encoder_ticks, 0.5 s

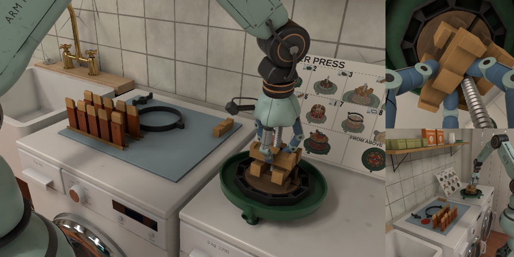R joints 37 31 97 13 41 -46, 454 -310 146, 16 0 -99, 99 1 16, 32, tips 0 -21 148, 22 14 147, -22 14 147. Torso joints 313. Base. Camera -161 -502 523, 74 49 -46, 55 -83 1
2465,2397,3156,2193,2517,1524,32,0,-21,148,22,14,147,-22,14,147,313,0,0,2048

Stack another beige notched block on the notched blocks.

2469,2399,3178,2218,2483,1493,18,0,-10,144,18,6,145,-18,6,145,313,0,0,2048
